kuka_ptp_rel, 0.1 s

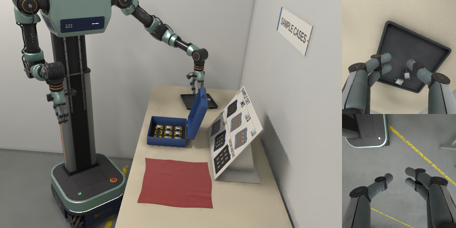R joints -9 0 120 0 -111 0, 354 -235 127, 0 0 -100, 100 1 0, 23, tips 0 -21 145, 12 20 147, -12 20 147. L joints -3 52 77 53 -79 -16, 389 569 86, 0 0 -100, -99 11 0, 28, tips 0 23 145, 12 -23 147, -12 -22 147. Torso joints 848. Base. Camera 1625 -606 845, -69 55 -47, 60 80 5

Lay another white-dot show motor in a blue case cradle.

R: GRIP(23.3)
L: PTP_REL {A1 0.46, A2 0.93, A3 -3.87, A4 1.63, A5 1.60, A6 -0.80}
L: GRIP(28.5)
